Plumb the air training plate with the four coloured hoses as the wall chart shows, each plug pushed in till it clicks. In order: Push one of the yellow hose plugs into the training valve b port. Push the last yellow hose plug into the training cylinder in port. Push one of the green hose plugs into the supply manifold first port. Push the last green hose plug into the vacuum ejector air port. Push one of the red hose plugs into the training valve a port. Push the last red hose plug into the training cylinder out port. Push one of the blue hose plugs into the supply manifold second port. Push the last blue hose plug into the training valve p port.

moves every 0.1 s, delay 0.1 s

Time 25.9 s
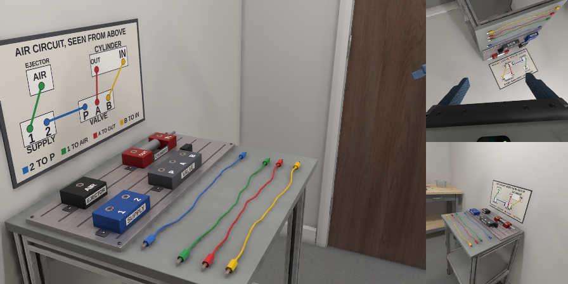C522 R626555511411544509474466410110e650464446

hold
B503500498
B512500493
B523500486
B534499477
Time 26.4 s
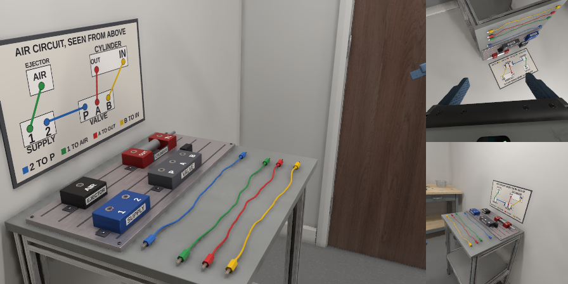C522 R622555513411544510473466410110e646464448

B542499469
B548499465
R501500500 B550499462
B549499459
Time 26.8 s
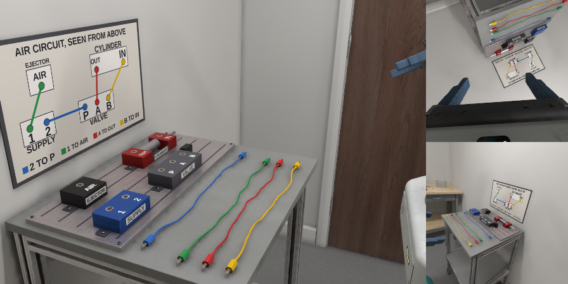C522 R611555521411544515468466412110e631464454

B545499460
B537498463
R500500500 B527498469
B514498479
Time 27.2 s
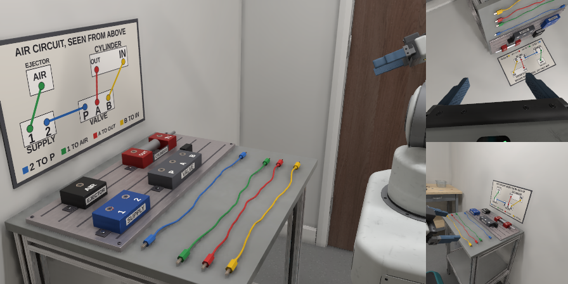C522 R603555527413544522461466414110e619464459

hold
R501500499
hold
hold
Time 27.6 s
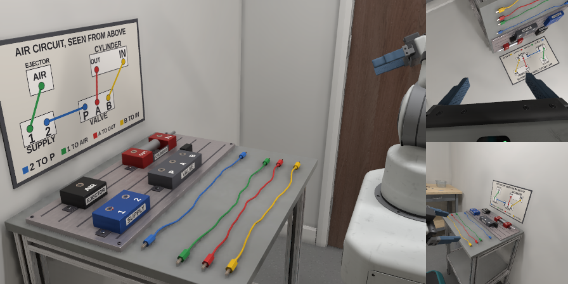C522 R604555527413544523460466415110e619464459

hold
hold
hold
hold
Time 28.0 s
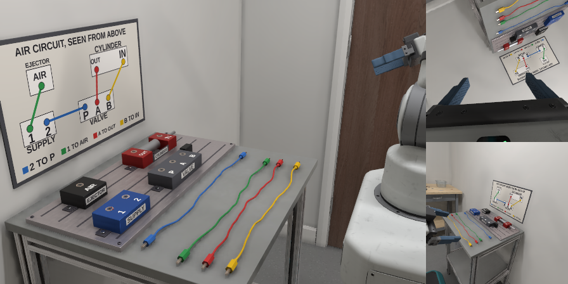C522 R604555527413544523460466415110e619464459

B500500500
R499501499500499499500
R495505495500496498500
R490510491500492496500
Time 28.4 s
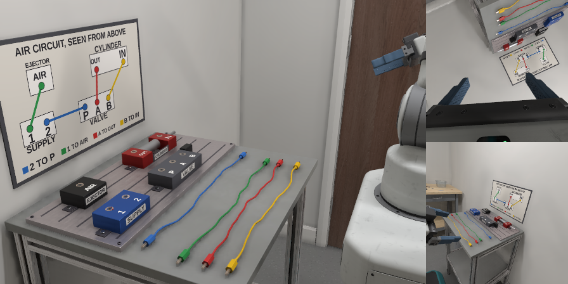C522 R603556527413545521462467414110e618464459

R486515486499488495500
R482519481499484493500
R481523475500480491500
R481526470500475490500
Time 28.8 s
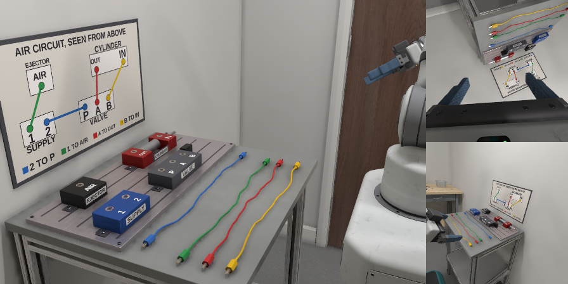C522 R597564519416554502478469407110e616464462

R482528466500471489500
R485530463501467488500
R490530459502463488500
R496529458503458489500
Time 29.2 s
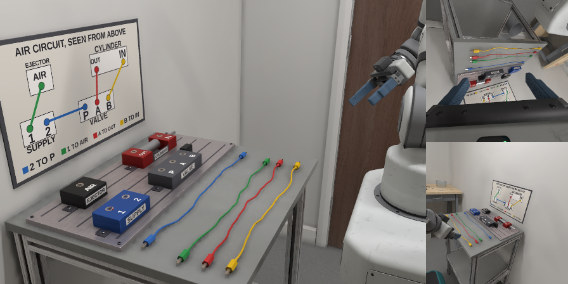C522 R590576504434567467518471406110e610465467

R503528460503454490500
R509526465503451491500
R515523471503448492500
R520520479502446493500
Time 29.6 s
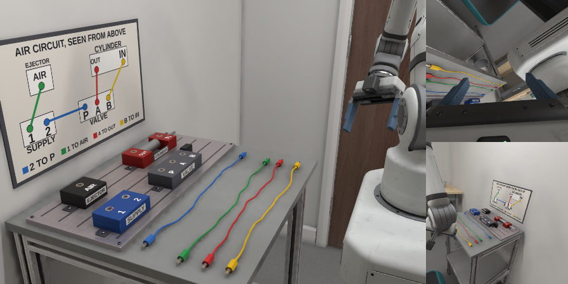C522 R593587489478576438571469437110e600467472

R522517489501444495500
R521514501500441496500
R518511511498440497500
R512508521496440498500
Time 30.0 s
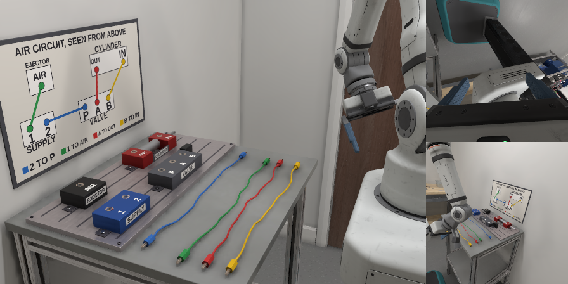C522 R601594488536575444593464510110e587469475

R504507529495440498500
R494506534493440498500
R484506536492442498500
R475505536491444497500
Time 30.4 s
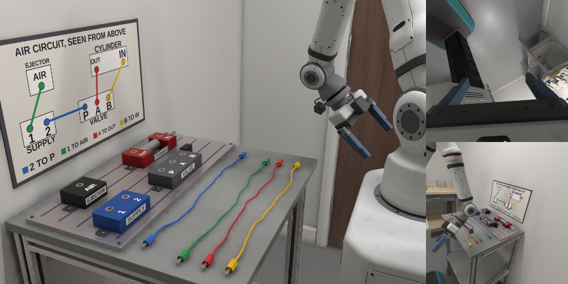C522 R599596501570570485550467580110e574471474

R467505534491446497500
R460506530490448496500
R455507524490452495500
R453507518491456495500
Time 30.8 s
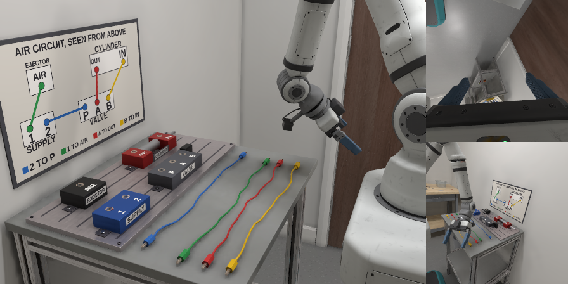C522 R583599513569566530479479595110e561472470

R454507512492460495500
R457506507493464495500
R460506504494468495500
R465506500494473495500
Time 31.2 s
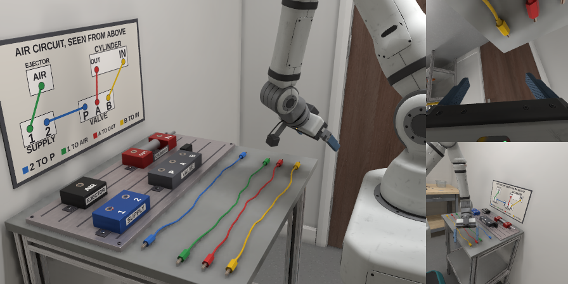C522 R564601517551566555431492572110e553474466

R471505498495479496500
R478504498497484497500
R486502498498489498500
R493501499499494499500
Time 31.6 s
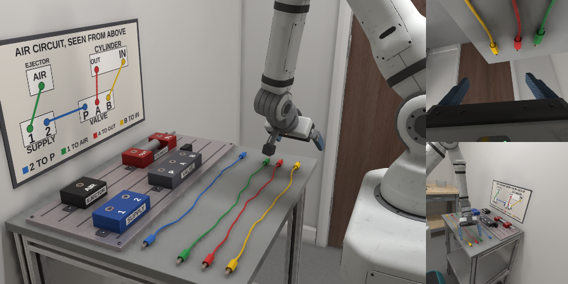C522 R555603516540567563415500553110e550474463

hold
R500500500
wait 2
R500504499500499500460
R500508498500498500460
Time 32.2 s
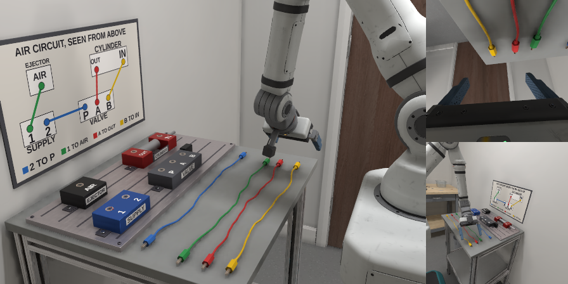C522 R554603516538567564414500551110e549475463

R500511498500497500460
R500510498500497501460
R501510498500497501460
R501510498500497500460
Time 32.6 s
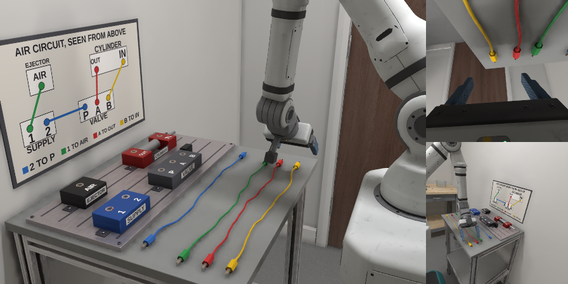C522 R554608515535567565412500548084e546478465

R500510498500496500460
R500510497500496500461
R500510497500497500500
R500510498500498500500
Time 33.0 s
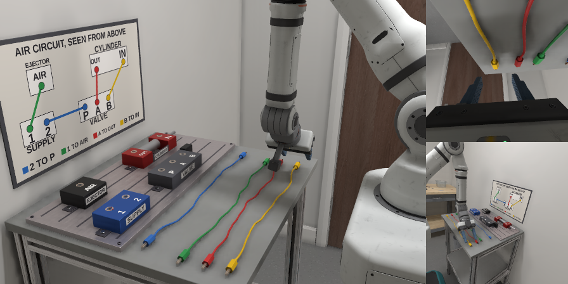C522 R554612514532567567410500543048e543481468

R500511499500498500500
R501512499
R501513499
R500512500
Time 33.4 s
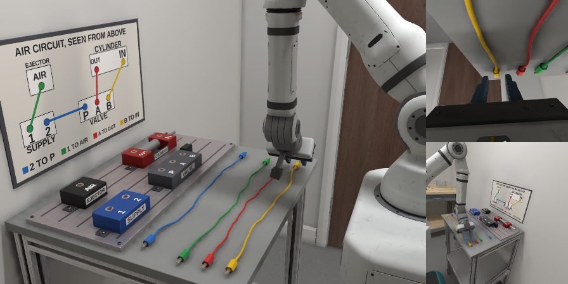C522 R554617513531567568409500541031e540486471

R500508500
hold
hold
R500503500498499500469
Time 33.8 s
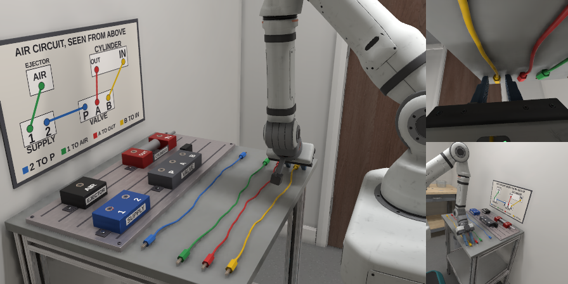C522 R554619513531566569409499542031e538487472

R500502500
hold
hold
R504502499499501499500
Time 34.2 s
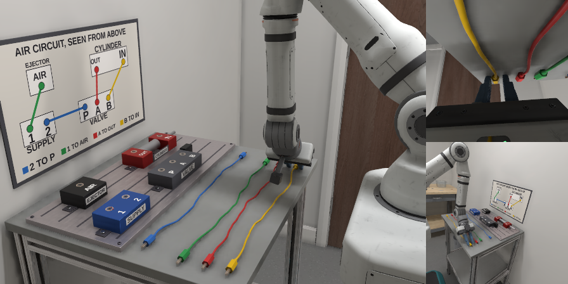C522 R553619514529567568409499540015e539487471

R503502499
hold
hold
R503487502
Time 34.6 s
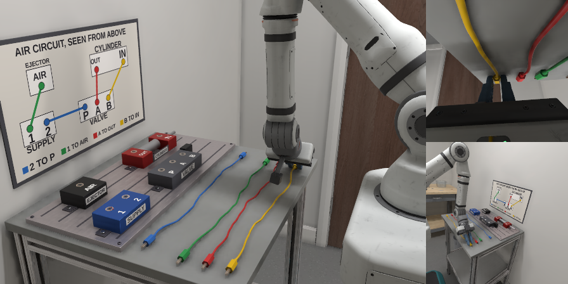C522 R554619514530567568409499541014e539487471

R504471505498502502500
R503458507495505507500
R503454508493508512500
R503455511492510514500
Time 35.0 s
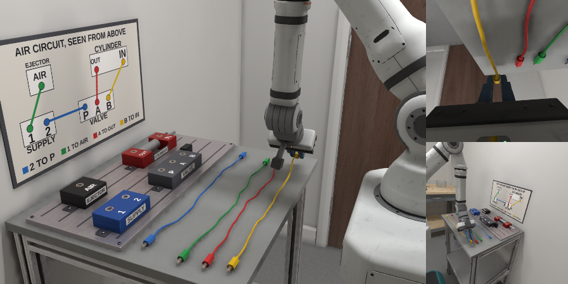C522 R555606516529572563411496545014e556471463

R504457514491510515500
R506462519491511515500
R506465524491511515500
R503471525491510514500
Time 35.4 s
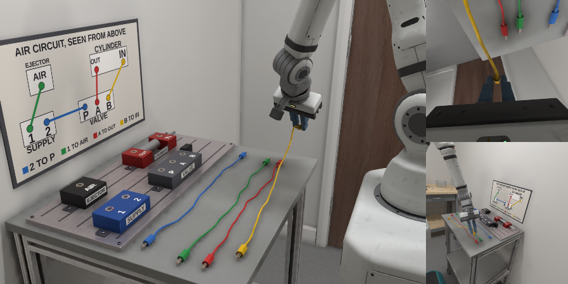C522 R557589522520584550421484559014e576460452

R496476522491510515500
R484484512491510515500
R473491503491510515500
R463497494491510515500
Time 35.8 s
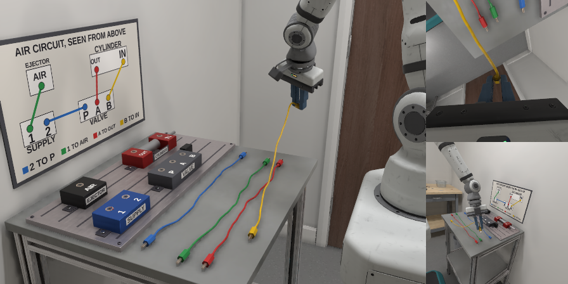C522 R554580530507593537435477572014e580459451

R457501489491510515500
R454502487491510515500
R454503487491510516500
R454503487491510516500
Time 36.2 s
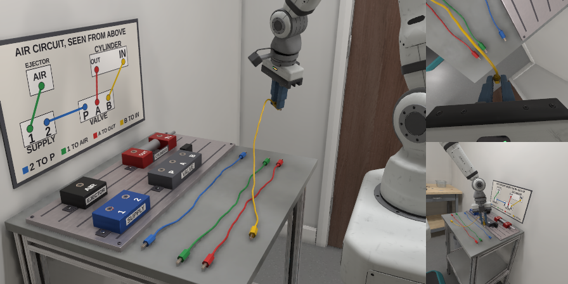C522 R536579526492597525452474584014e577461453

R454503486491510516500
R454503486491510515500
R455502487491510515500
R455502487491510516500
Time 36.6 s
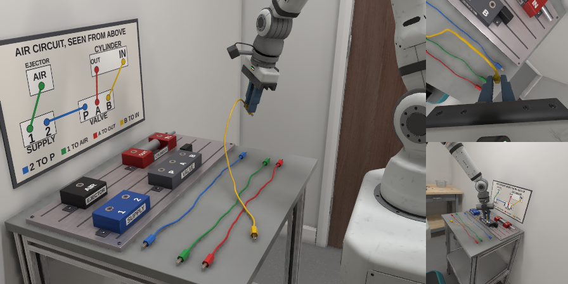C522 R517580521473595515470477593014e572463456

R455503486491510516500
R455504486491510516500
R456505487490510516500
R458510489490510516500
